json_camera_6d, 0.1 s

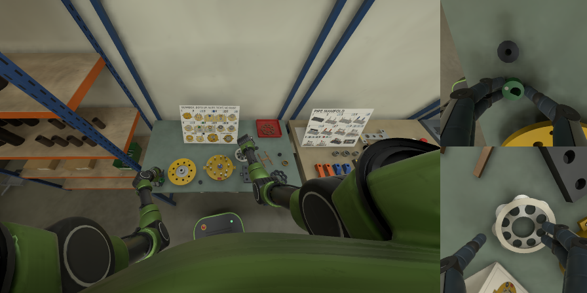R 181 30 1091, -1 50 87, -51 74 -43, 87, tips 0 -52 146, 12 52 147, -12 51 147. L -403 230 1010, 0 50 87, 18 -85 49, 29, tips 0 24 145, 12 -22 146, -12 -22 147. Base. Head -11 60. Camera 1828, 0 -50 -87
{"right": {"position": [0.181, 0.030, 1.091], "rotation": [0.858, 0.449, -0.250, -0.514, 0.740, -0.433], "gripper": 0.087, "thumb": [0.000, -0.052, 0.146], "index": [0.012, 0.052, 0.147], "middle": [-0.012, 0.051, 0.147]}, "left": {"position": [-0.403, 0.230, 1.010], "rotation": [-0.983, -0.159, 0.092, 0.184, -0.853, 0.488], "gripper": 0.029, "thumb": [0.000, 0.024, 0.145], "index": [0.012, -0.022, 0.146], "middle": [-0.012, -0.022, 0.147]}, "base": [0.000, 0.000, 0.000], "head": [-0.186, 1.050]}

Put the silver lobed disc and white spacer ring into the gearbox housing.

{"right": {"position": [0.181, 0.035, 1.099], "rotation": [0.857, 0.450, -0.251, -0.515, 0.740, -0.433], "gripper": 0.088, "thumb": [0.000, -0.053, 0.145], "index": [0.012, 0.052, 0.147], "middle": [-0.012, 0.051, 0.147]}, "left": {"position": [-0.403, 0.230, 1.010], "rotation": [-0.983, -0.161, 0.093, 0.186, -0.853, 0.488], "gripper": 0.011, "thumb": [0.000, 0.004, 0.137], "index": [0.012, -0.008, 0.141], "middle": [-0.012, -0.006, 0.141]}, "base": [0.000, 0.000, 0.000], "head": [-0.186, 1.050]}
